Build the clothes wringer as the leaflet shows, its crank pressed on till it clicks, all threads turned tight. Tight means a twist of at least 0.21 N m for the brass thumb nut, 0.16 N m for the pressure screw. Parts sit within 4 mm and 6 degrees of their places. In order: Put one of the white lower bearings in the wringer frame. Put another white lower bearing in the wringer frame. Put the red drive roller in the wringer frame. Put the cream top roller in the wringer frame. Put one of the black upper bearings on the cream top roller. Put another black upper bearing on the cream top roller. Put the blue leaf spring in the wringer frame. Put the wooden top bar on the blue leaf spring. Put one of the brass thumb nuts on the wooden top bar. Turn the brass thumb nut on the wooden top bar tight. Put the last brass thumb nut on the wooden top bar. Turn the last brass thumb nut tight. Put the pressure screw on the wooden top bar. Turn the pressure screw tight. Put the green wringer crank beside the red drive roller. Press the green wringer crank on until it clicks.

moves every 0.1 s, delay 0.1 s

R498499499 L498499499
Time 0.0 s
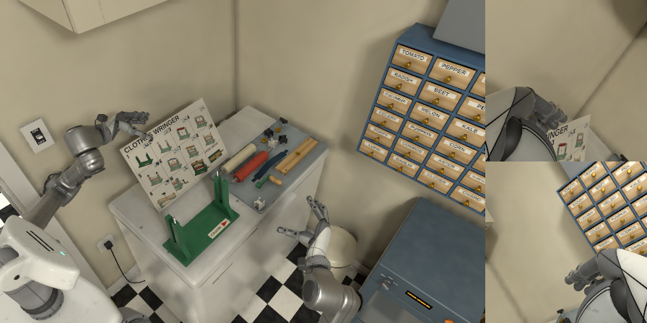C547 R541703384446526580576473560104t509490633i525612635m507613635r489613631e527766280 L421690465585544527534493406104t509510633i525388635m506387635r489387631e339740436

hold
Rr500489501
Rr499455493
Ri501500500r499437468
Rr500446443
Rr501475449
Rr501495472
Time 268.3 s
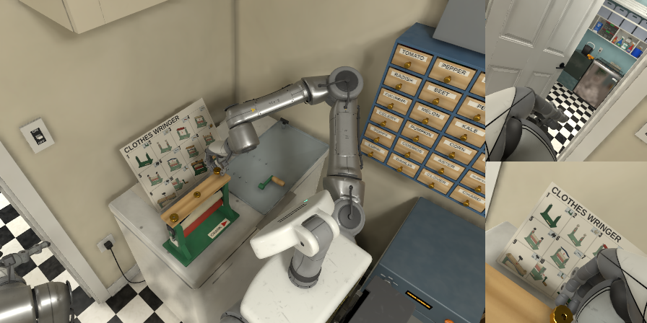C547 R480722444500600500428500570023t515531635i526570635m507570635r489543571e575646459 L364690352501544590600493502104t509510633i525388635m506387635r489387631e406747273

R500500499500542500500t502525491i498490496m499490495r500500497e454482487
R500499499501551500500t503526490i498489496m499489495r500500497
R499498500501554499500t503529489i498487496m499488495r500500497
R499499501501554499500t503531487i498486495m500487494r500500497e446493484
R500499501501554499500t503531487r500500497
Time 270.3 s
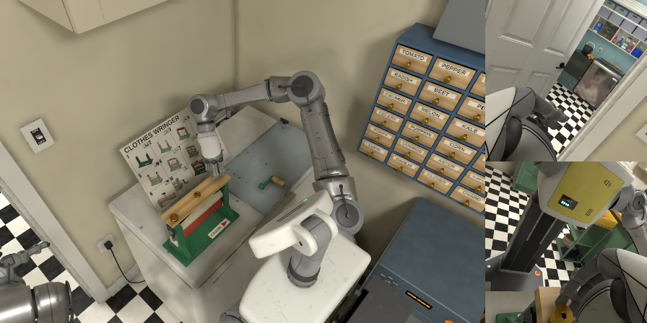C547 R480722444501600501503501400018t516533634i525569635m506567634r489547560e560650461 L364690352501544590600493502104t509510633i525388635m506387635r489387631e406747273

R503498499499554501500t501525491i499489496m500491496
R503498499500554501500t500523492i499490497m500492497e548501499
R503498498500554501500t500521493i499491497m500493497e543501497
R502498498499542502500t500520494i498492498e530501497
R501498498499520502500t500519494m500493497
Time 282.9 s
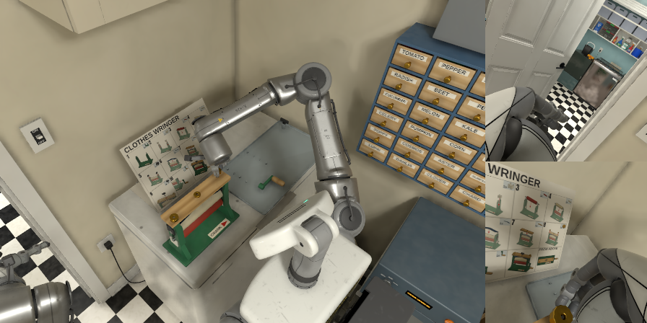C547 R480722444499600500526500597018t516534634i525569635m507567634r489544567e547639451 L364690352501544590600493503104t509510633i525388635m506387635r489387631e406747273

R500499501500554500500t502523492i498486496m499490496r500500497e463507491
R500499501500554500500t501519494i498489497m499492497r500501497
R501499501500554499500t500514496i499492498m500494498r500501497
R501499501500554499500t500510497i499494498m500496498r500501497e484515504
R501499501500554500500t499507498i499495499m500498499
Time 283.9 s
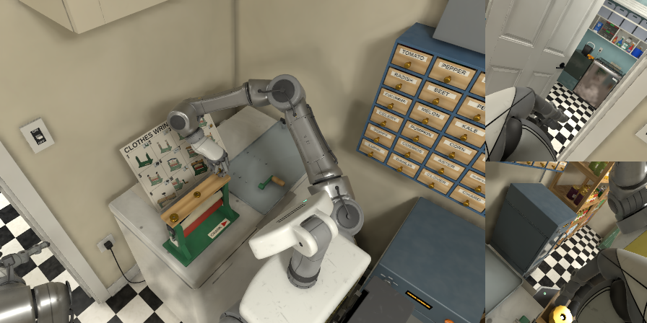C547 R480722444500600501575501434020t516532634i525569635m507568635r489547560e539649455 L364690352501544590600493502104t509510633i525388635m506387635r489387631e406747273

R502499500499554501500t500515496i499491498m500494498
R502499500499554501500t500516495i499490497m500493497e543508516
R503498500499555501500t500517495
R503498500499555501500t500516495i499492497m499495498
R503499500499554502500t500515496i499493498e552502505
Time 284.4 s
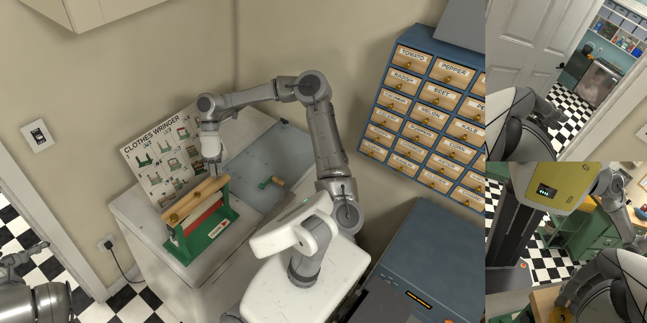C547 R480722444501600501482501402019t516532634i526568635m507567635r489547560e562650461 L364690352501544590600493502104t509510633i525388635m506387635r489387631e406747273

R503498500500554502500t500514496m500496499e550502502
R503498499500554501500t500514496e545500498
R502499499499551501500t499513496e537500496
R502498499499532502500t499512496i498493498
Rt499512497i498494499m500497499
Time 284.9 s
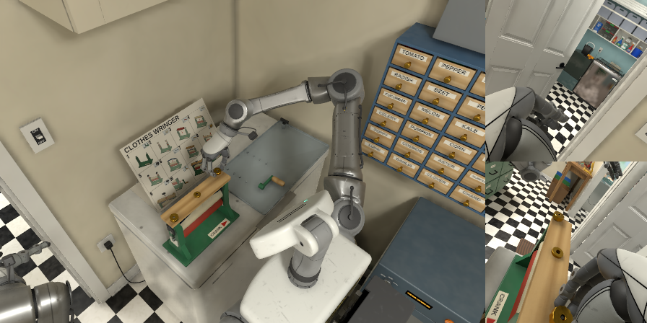C547 R480722444500600500413500451019t516532634i526568635m507567635r489547560e583649460 L364690352501544590600493502104t509510633i525388635m506387635r489387631e406747273

Rt499511497i499494498
Rt499512497
Rt499509498i499495499m500497499
R502499498500499500500t500503500i499499500m500499500
R502499498500497500500t500499500i499500500m500501500
R501499499500489500500i500501500
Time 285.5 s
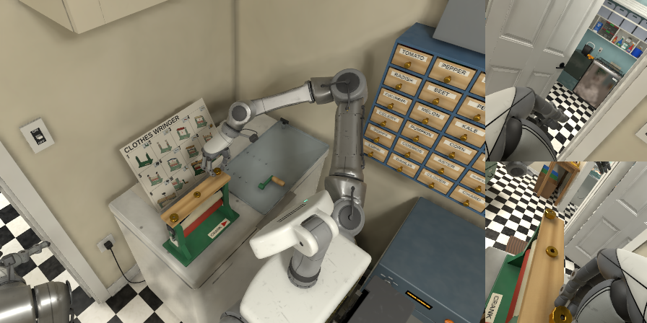C547 R480722444500600500413500451021t515531634i525569636m507568636r489547560e584649460 L364690352501544590600493502104t509510633i525388635m506387635r489387631e406747273

R501499499500478500500i500501500m500501500
R501499500500465500500t500500499i500501500m500501500
R501500501500454500500t500497500i500503500m500503500
R501500500500449500500t499496500i500504500m500504499
R500500499500449500500
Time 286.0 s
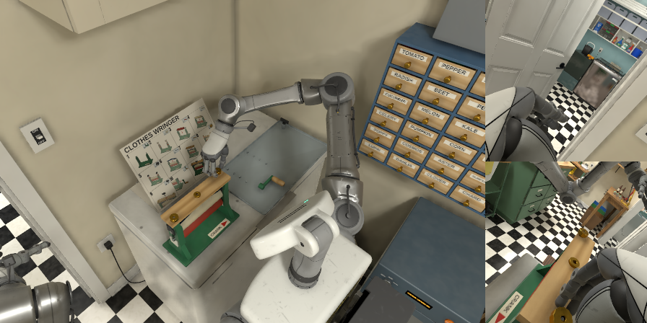C547 R480722444500600500457500410026t515529634i525571636m507571636r489547560e570657465 L364690352501544590600493503104t509510633i525388635m506387635r489387631e406747273

R500500499500449500500t500499500i500503500m500503500r500498504
R501499499500449499500i500501500r500499506e448505496
R501499500501448499500r500499506
R500500499501448499500r500499506
R501500499501448499500
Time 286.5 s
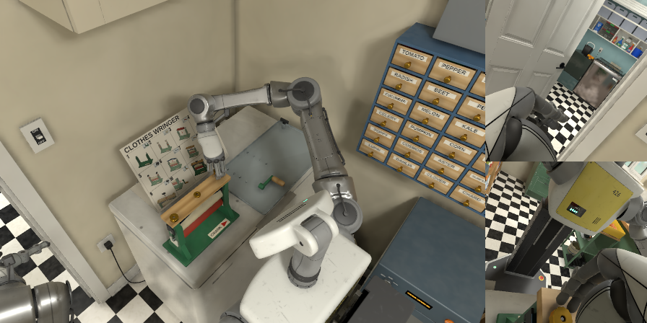C547 R480722444498600499551500414031t515527634i525574636m507574635r489545567e546660463 L364690352501544590600493503104t509510633i525388635m506387635r489387631e406747273

R501499500502449499500r500498504e465492484
R501499500502449499500r500499502e470474475
R501499499502449500500e476462469
R502499499502448500500e484465472
R502498500501448500500e492470476
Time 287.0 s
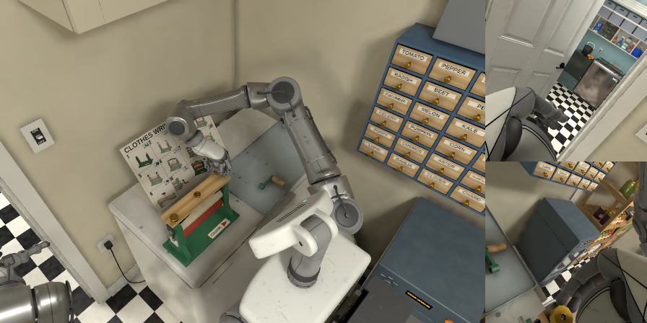C547 R480722444499600499600501494031t515527634i525574636m507575635r489543571e534647451 L364690352501544590600493503104t509510633i525388635m506387635r489387631e406747273

R502499501501448500500
R502499501502449500500e509484492
R502499501501449501500
R502498500501448501500e523489501
R502498500501448501500
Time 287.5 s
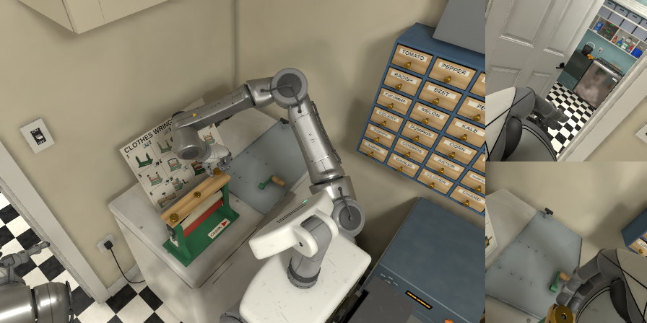C547 R480722444500600499561501580031t515527634i525574636m507575635r489543571e541638448 L364690352501544590600493502104t509510633i525388635m506387635r489387631e406747273

R502498500501449501500
R502499501500448501500
R502499501500452501500
R502499500500470501500
hold
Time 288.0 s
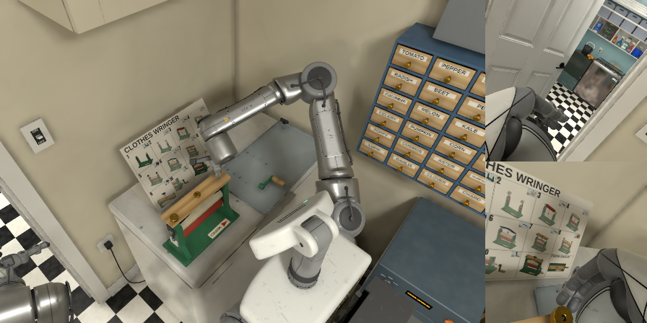C547 R480722444501600500474500597031t515527634i525574636m507575635r489543571e560640455 L364690352501544590600493502104t509510633i525388635m506387635r489387631e406747273

R500499499500498501500
hold
hold
R502499500500502501500t500501500i500497500m500498500
R502500500500504501500t501504500i500494500m500495500
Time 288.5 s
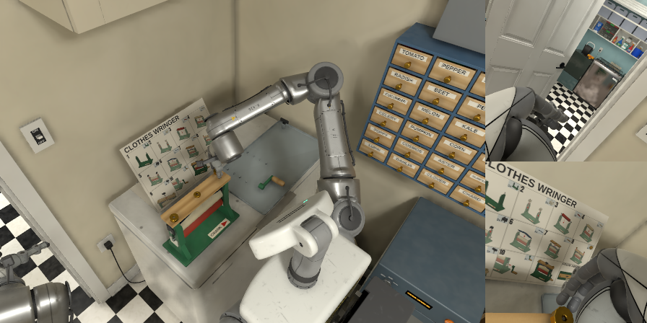C547 R480722444500600500470500595031t515527634i525574636m507575635r489543571e561640455 L364690352501544590600493502104t509510633i525388635m506387635r489387631e406747273

R501500500500511500500i500494500m500495500
R501499500500521500500t501504500i500494499m500495500
R501499500500535500500t501503500m500495500
R501499500500546500500t500506498i500495498m500496498e458498488
R501500499500550499500t502524492i498487496m499488495r500500498
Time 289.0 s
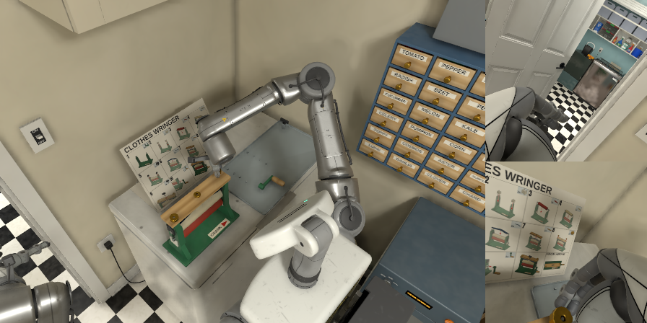C547 R480722444499600500512501599022t515531634i526568635m507569636r489543571e548639451 L364690352501544590600493503104t509510633i525388635m506387635r489387631e406747273

R501499499500552499500t505539482i497480492m499481490r500500497
R502499500500552499500t505542480i496477491m499478489r500500497e469510494
R502499500500551500500t505542479i495476490m499478488r500500497
R501499500500552500500t505541480i495478491m498478489r500500497
R501499500500552500500t504537482i495479491m497480490r500500497
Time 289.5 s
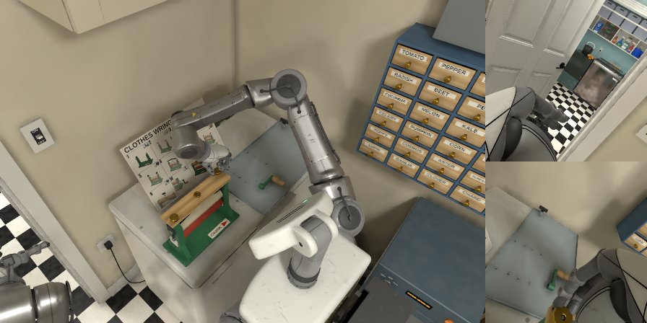C547 R480722444499600500589500545017t516534633i526566635m508568635r489543567e534644449 L364690352501544590600493503104t509510633i525388635m506387635r489387631e406747273

R501499500500551500500t504533486i496481493m498483492r500500497e495513507
R502499500500551500500t503528489i495484495m498485494r500501497
R502499500499551501500t502524491i496486495m499487495r500501497
R502499500499551501500t502521492i497486495m499488495e516509513
R502499499500551501500t501517495i498489496m500491496r500501498
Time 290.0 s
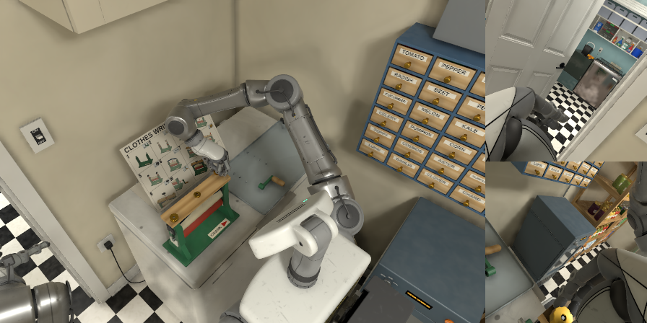C547 R480722444500600500587500451017t516534633i526567636m506568635r489544562e538649455 L364690352501544590600493502104t509510633i525388635m506387635r489387631e406747273

R501499499500551500500t501512497i498491497m501493497
R501499499499551501500t501517495i497490497m500492497r500501499
R501499500499552501500t502521493i496488496m500491496r499502499e543506514
R503499500500552501500t502525491i497486495m499490496
R504500500500552501500t503526491i497485495m500492497
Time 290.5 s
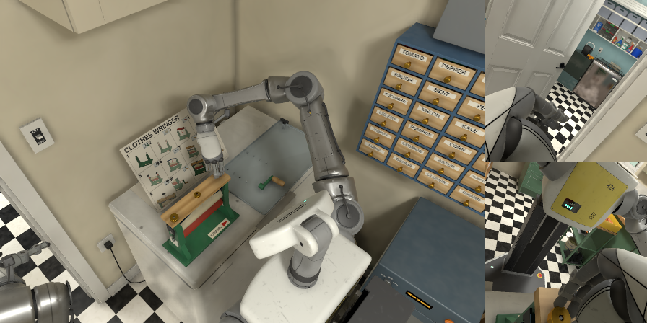C547 R479722444501600501508501400018t515532634i526567636m507565634r489546560e558650461 L364690352501544590600493502104t509510633i525388635m506387635r489387631e406747273

R503499500500552501500t502526491e549503505
R501499500500552501500t502526490i496486495m500491496
R501500500500552501500t503526491i496487495e543499497
R501500500500548501500t502525491e535498495
R500499501500529502500t502524492i498489496m499487495
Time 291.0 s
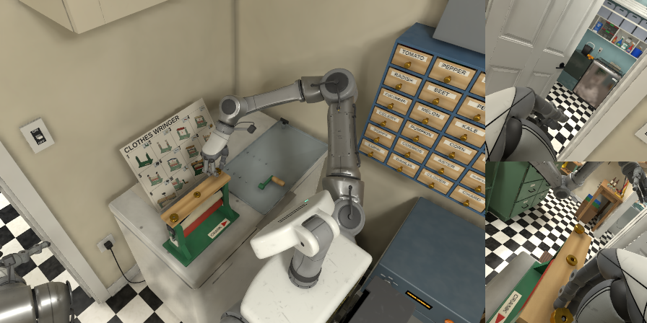C547 R481722444501600500422501438017t516533634i526564635m507569635r488547560e582649460 L364689352501544590600493502104t509510633i525388635m506387635r489387631e406747273

R499499502500511502500t502526490m499485494
Rt503527489i498490496m498484493
Rt503527490
R501499500500500500500t503526490
Rt502526490m500485494
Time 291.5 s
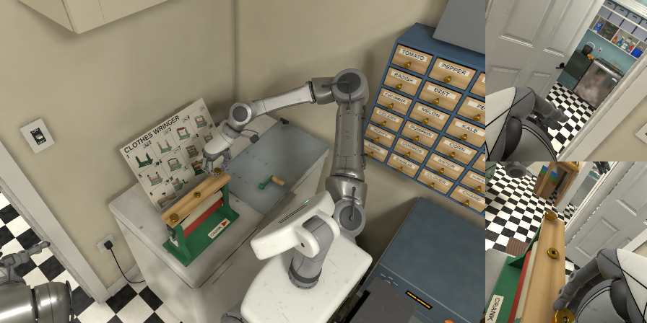C547 R481722443500600499412499452017t516533634i526563635m506569635r488547560e584649460 L364689352501544590600493502104t509510633i525388635m506387635r489387631e406747273

Rt502526491
Rt502526491
R501499499500500500500t502526490
Rt502526490
Rt502526490
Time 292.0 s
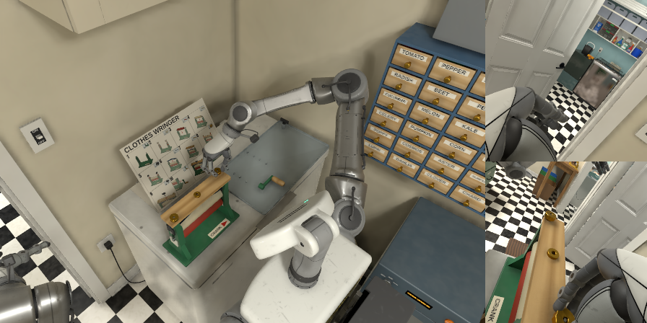C547 R481722443500600498412499452017t516533634i526563635m507570635r488547560e584649460 L364690352501544590600493502104t509510633i525388635m506387635r489387631e406747273

Rt502526490
Rt502525491i497491497
R500499500501500500500t501512497i499496499m500493498
R499499501502499500500t500499500i501500500m500499500
R499499502501492500500i500501500m500501500
R500500502501483500500
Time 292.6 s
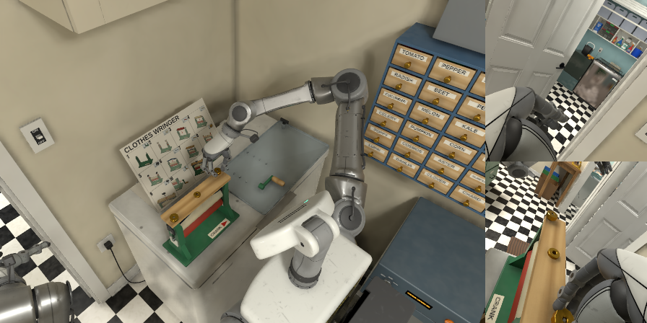C547 R480722443500600500415500447021t515530634i527564635m507570636r488547560e583649460 L364689352501544590600493503104t509510633i525388635m506387635r489387631e406747273

R500500502500471500500t500501500i499501500m500501500
R501500501500457500500t500499500m500502500
R501500501500449500500t499496500i500504499m500505500r500499501
R500500500500447500500t499496500i499507499m500503500r500498505e450511505
R501500499500461500500t500497500i499507499r501497507
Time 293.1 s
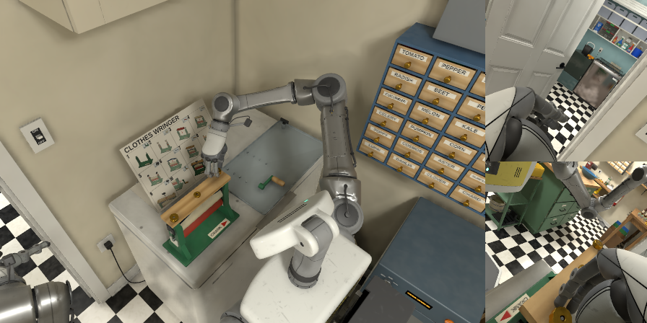C547 R480722444499600500477500403029t515527634i526571635m507575636r488546562e566657465 L364690353501544590600493503104t509510633i525388635m506387635r489387631e406747273

R501499499500482499500t500499500i499506500r501497507
R503499499t500501500i500501500r500499506
Rr500500504
Ri500501500m500499499r500500503
R501500500500501500500t501503500i500499500m500495499
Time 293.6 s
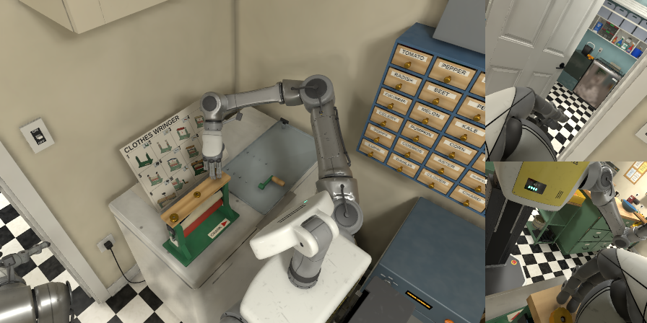C547 R480722444500600500493500400031t515527634i526575635m507574636r489544571e562657465 L364689352501544590600493502104t509510633i525388635m506387635r489387631e406747273

R501500500500502500500t501504500i500496501m500494500
R501499500500508500500t501504500i500491500
R502499500500517500500t501504500i500494500m500495500
R502499500500529500500t500499500i500496500m500499500
R502499500500543500500t501509498i499496499m499495498r500500499
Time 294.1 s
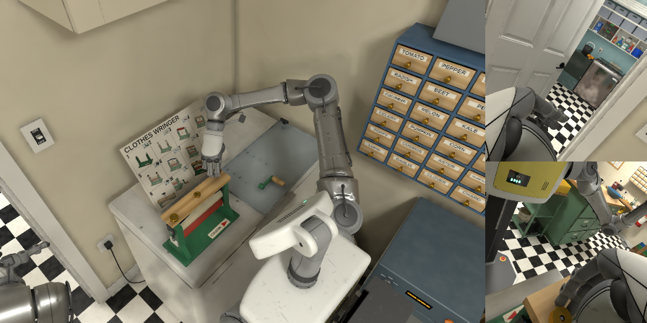C547 R480722444501600500467501406022t515530634i526569635m507568636r489543571e568656465 L364690352501544590600493502104t509510633i525388635m506387635r489387631e406747273

R503499500500551501500t503527490i498488496m499487494r500500497e540487492
R503499499500552501500t505542480i497481492m499480490
R502498499500539502500t506544478i497480491m499478488r500500497
R501498500500518502500t505542479i497481492m498475487r500500497
R500498500t505541479i496482493r500500497
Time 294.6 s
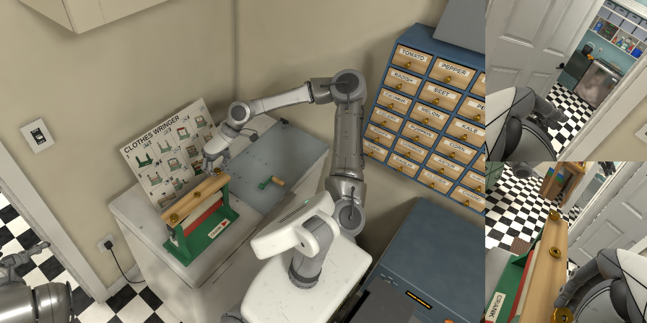C547 R480722444500600500413500451017t516534633i527565634m510569635r489543567e584649460 L364689352501544590600493502104t509510633i525388635m506387635r489387631e406747273

Rt505539481i496484494m496475488r500500497
R501499499500500500500t504535484i496486495m498480490r500501497
Rt504533486m499480491r500501497
Rt503533486r500501497
Rt503533486
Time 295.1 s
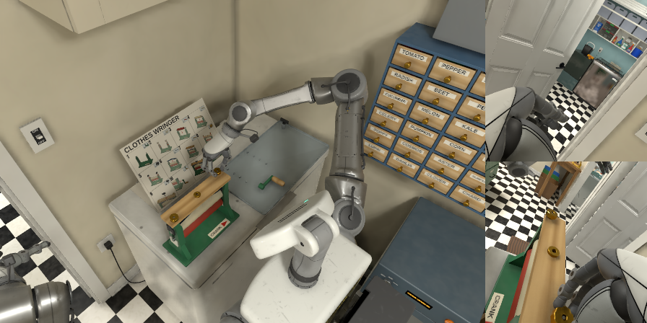C547 R480722444500600500413500451016t516534633i527566635m506568635r489544563e584649460 L364690352501544590600493502104t509510633i525388635m506387635r489387631e406747273

Rt503533486r500501498
R501499499500500500500t503533486
Rt503534485r500502499
Rt503533485
Rt503533485
Rt502523492i497491497m500487495
Rt500505499i499498500m500497499
Rt500499500i500501500m500501500r500499500
hold
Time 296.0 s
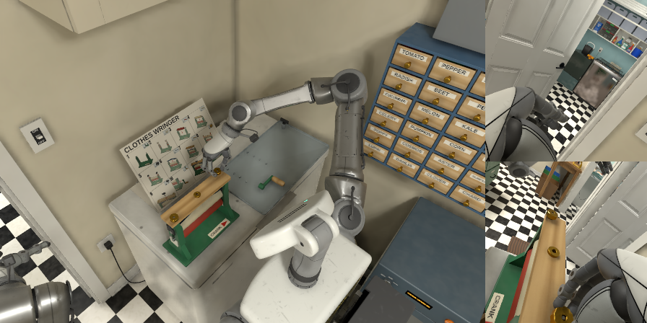C547 R480722444500600500413500451019t516533634i527566635m507569636r489547560e584649460 L364690352501544590600493502104t509510633i525388635m506387635r489387631e406747273

Ri500501500
Rt500500499i500501500m500501500
Rt500498500i500504500m500504500
Rt499494500i499508500m500507500r500499504
Rm500506499r500499506
Rt499497500i499504500m500503499r500499507
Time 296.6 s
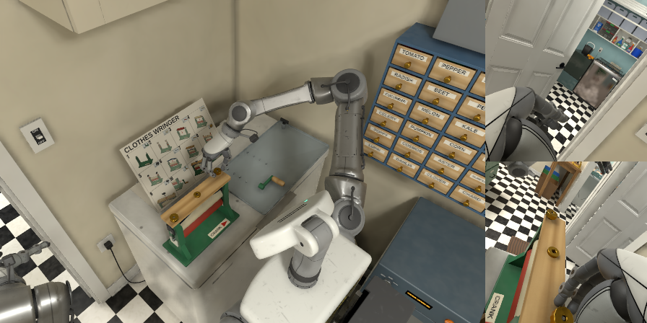C547 R480722444500600500413500451030t515528634i527573635m506574636r489545562e584649460 L364690352501544590600493502104t509510633i525388635m506387635r489387631e406747273

Rr500499506
Ri499500500m500499500r500499505
Rt500500501
hold
hold
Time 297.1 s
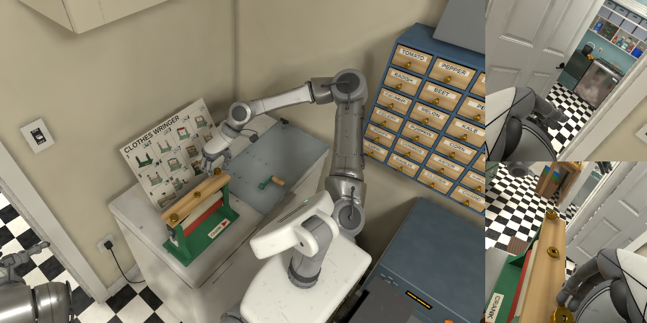C547 R480722444500600500413500451033t514526634i526575635m506575635r489543571e584649460 L364690352501544590600493502104t509510633i525388635m506387635r489387631e406747273

R501499500t500501500i500499500m500499500
R500499500500498500500t500506499m500498500
R500499500500489500500t500501500i500500501m500500501
R501499500500480501500t500504499i500499500m500499500
R501499500500476501500t500498500i500499500m501500500
R501499499500477500500
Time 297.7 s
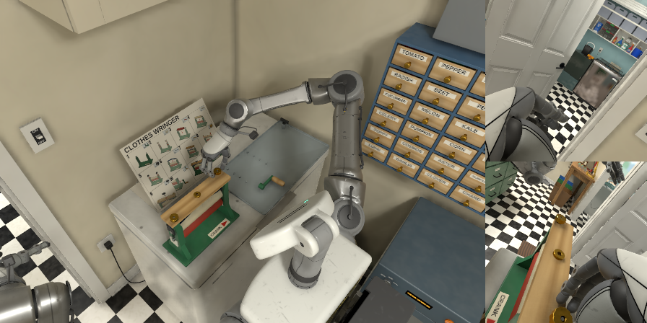C547 R480722444499600500425500434029t515529634i526574635m506574635r489543571e580653463 L364690352501544590600493503104t509510633i525388635m506387635r489387631e406747273

R501500499500485500500
hold
Rm499500500
hold
Rt500501500i500499500m500499500
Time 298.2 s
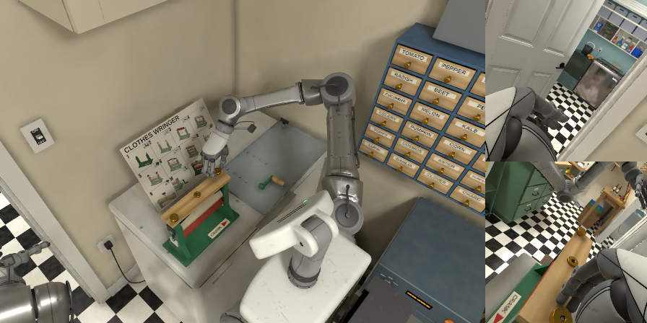C547 R480722444499600500438500422030t515527634i526574635m507574635r489543571e577655464 L364690352501544590600493502104t509510633i525388635m506387635r489387631e406747273

Rt501504500i500496500m500495500
Ri500496500
Rt501504500i500496500m500495500
Rt500499500i500495500m500495500
Rm500499500
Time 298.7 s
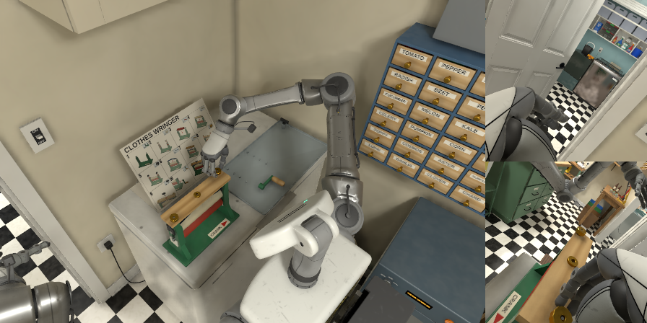C547 R480722444499600500438500422023t515530634i526569635m507569636r489543571e577655464 L364690352501544590600493502104t509510633i525388635m506387635r489387631e406747273

Rt501516496i499493498m500493497r500500499
Rt504534487i497486494m499485492r500500497
Rt506545478i496480491m499479489
Rt505543479r500500497
Rt505540481r500500497
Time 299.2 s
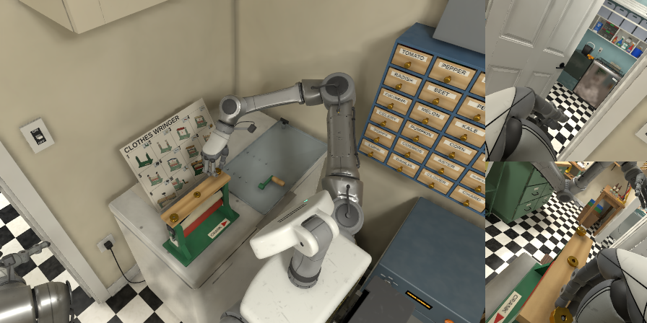C547 R480722444499600500438500422018t516533633i524567635m508567635r489544568e577655464 L364690352501544590600493502104t509510633i525388635m506387635r489387631e406747273

R501498499500501500500t503533486i499484494m497483492r500500497
R501498499500503500500t504536485i498483494m497482492r500500497
R501499499500509500500t504537483i498482493r500501497
R501499499500515500500t504536484i497483494r500501497
R501499500500518500500t503534486i498485494r500501497
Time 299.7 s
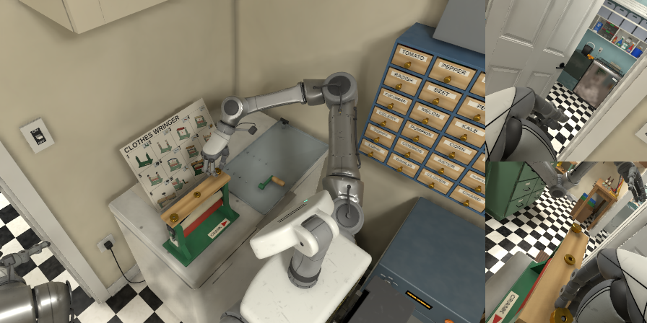C547 R480722444500600500428500431018t516533634i526565635m506568635r489544563e580653463 L364690352501544590600493502104t509510633i525388635m506387635r489387631e406747273

R501499500500518500500t503532487i498486495m499483492r500501498
R500499500500517500500t502531488i498488496
R501499500500514500500t502529489i497489496m500485494r500502499
R501498500500508500500t502528489m501487494
Rt501525490i497490496m501487494
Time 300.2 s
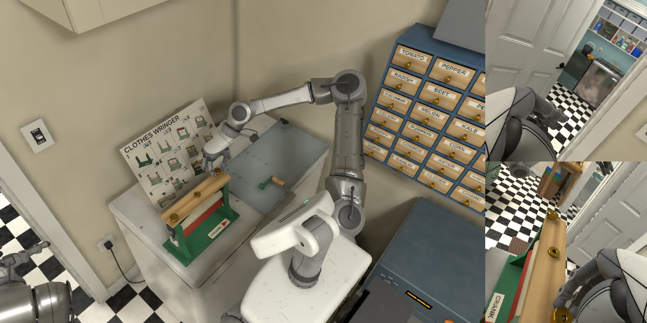C547 R480722444500600500413500452017t516533634i527565635m506567635r489547560e584650460 L364690352501544590600493502104t509510633i525388635m506387635r489387631e406747273

Rt501524491m500487494
Rt501523492i497491497m500488495
Rt501524491i497490496m500487494
Rt501525491
Rt500519494i497492497m500490496
Rt500507499i499497500m500496499
Rt500499500i500501500m499500500
Rm500501500
Rt500500499i500501499
Rt500500499m500501500
Rt500498500i500502500m500503500
Rt499495500i499507500m500507499r500499503
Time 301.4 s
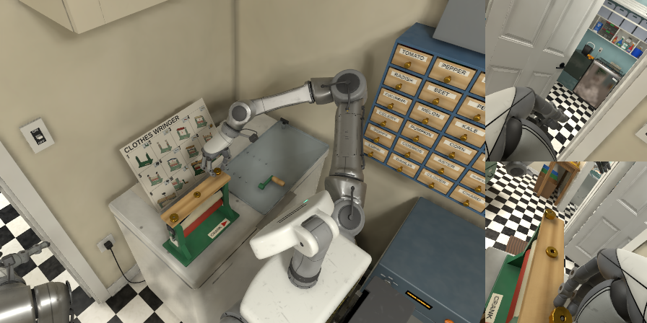C547 R480722444500600500412500452022t515530633i528568635m507569635r489547560e584650460 L364690352501544590600493502104t509510633i525388635m506387635r489387631e406747273

Ri499508501m500506500r500499506
R501500499i498505500r500499506
Rt500499500r500499506
Ri499499500r500498505
Rr500498504
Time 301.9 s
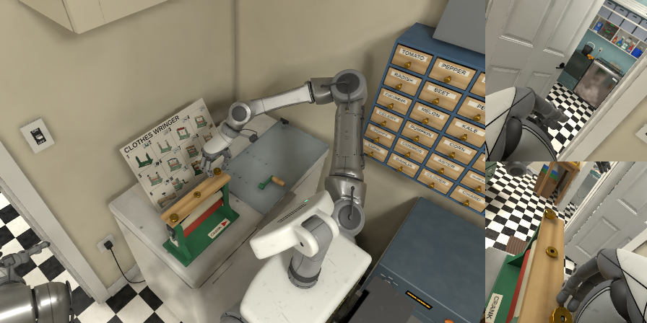C547 R480722444500600500412500452034t515526634i526575635m507576635r489545568e584650460 L364690352501544590600493502104t509510633i525388635m506387635r489387631e406747273

hold
hold
R502499500500499501500t500499500i500501500
R501499500500496501500t500506499i500497500m500496499
R501499499500489500500t500500501i500499500m500499500
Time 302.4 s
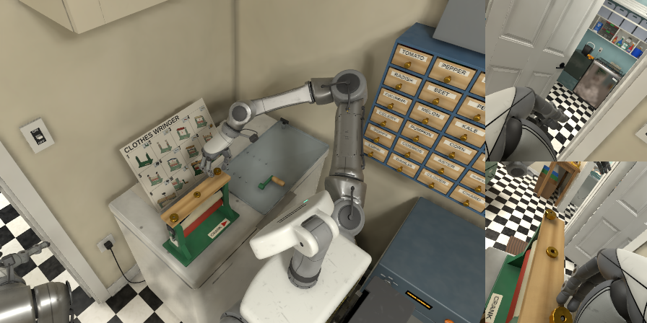C547 R480722444499600500414499450033t515526633i526575635m506575635r489543571e584651461 L364690352501544590600493502104t509510633i525388635m506387635r489387631e406747273

R501499499500480500500t500503500m500498500e486507506
R501500500500473500500t501512497i499494498m500494498r500500498
R501500500500471500500t500500501i500501500m500501500r500500501
R501500500500482500500t499497501r500500501
R500499499500494500500t499495501
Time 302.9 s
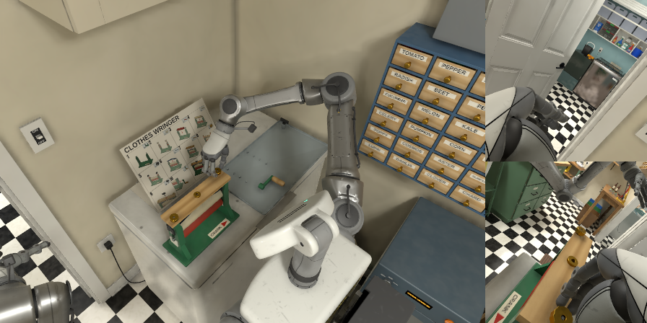C547 R480722444499600500441500419028t515529634i525573635m507573635r489543571e577655464 L364690353501544590600493502104t509510633i525388635m506387635r489387631e406747273

hold
Rt500499500
Rt500503500i500499500m500499500
Rt501506500i500496500m500495500
Rt502509500i500492500m500492500
